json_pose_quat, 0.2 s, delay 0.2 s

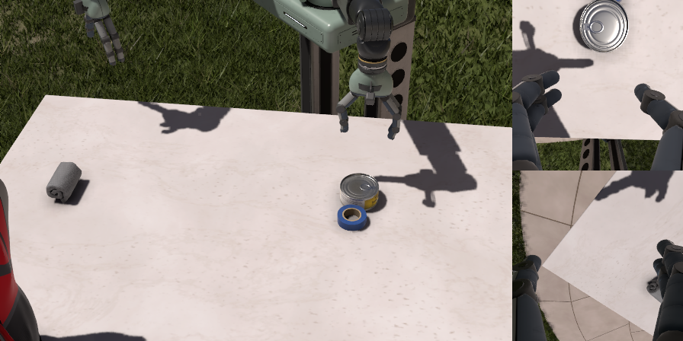R 667 66 1124, 0 0 -100, 0 100 0, 126, tips 0 -75 146, 12 74 147, -12 74 147. L 322 656 1062, 8 7 -99, 70 -71 1, 85, tips 0 52 145, 12 -50 147, -12 -50 147. Camera 1202 1640 2118, -38 -64 -66, -83 56 -6
{"right": {"position": [0.667, 0.066, 1.124], "rotation": [0.000, 0.000, -1.000, 0.001], "gripper": 0.126, "thumb": [0.000, -0.075, 0.146], "index": [0.012, 0.074, 0.147], "middle": [-0.012, 0.074, 0.147]}, "left": {"position": [0.322, 0.656, 1.062], "rotation": [0.017, -0.924, -0.380, -0.050], "gripper": 0.085, "thumb": [0.000, 0.052, 0.145], "index": [0.012, -0.050, 0.147], "middle": [-0.012, -0.050, 0.147]}}

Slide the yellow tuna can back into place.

{"left": {"position": [0.322, 0.656, 1.082], "rotation": [0.016, -0.924, -0.380, -0.049], "index": [0.012, -0.051, 0.147], "middle": [-0.012, -0.051, 0.147]}}
